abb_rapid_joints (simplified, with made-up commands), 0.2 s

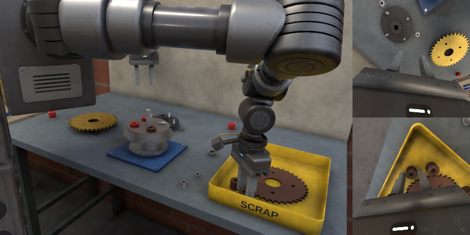R joints 94 48 -124 110 -60 -7 -17, 453 -353 34, 0 0 -100, 23 97 0, 33. L joints 115 34 -120 128 -66 7 77, 424 237 183, 0 0 -100, -97 23 0, 42. Torso joints 750. Base. Camera -16 -802 471, 46 81 -36, 87 -49 3
T_ROB_R: MoveAbsJ [94.1,47.6,-123.7,109.7,-60.1,-7.2,-17.3], v10, fine, tool0;
T_ROB_R: g_MoveTo 33.3;
T_ROB_L: MoveAbsJ [114.8,33.7,-119.8,128.4,-65.6,6.9,77.4], v10, fine, tool0;
T_ROB_L: g_MoveTo 42.4;
Set_torso [750.5];
Set_base [0.0,0.0,0.0];

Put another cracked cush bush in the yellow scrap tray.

T_ROB_R: g_MoveTo 39.7;
